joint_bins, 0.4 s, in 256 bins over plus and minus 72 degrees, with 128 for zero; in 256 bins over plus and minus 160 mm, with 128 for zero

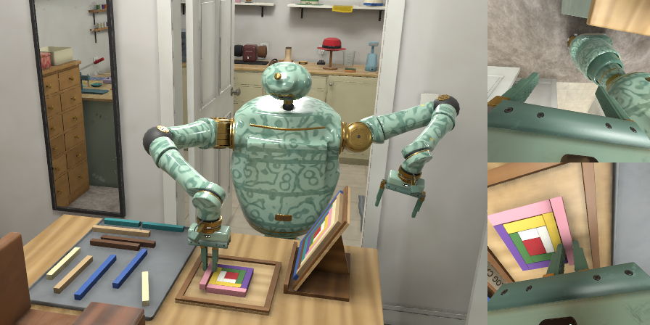R joints 112 34 -118 86 127 -83 78, 560 -215 40, 0 1 -100, -13 -99 -1, 16. L joints 30 112 -27 138 142 -91 47, 259 361 111, -22 -15 -96, -21 -96 19, 110. Torso joints 276. Base. Camera 1842 -63 806, -94 -5 -33, -6 100 2

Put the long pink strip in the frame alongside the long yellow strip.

127 127 128 128 128 128 128 22 128 128 128 128 128 128 128 255 128 128 128 128
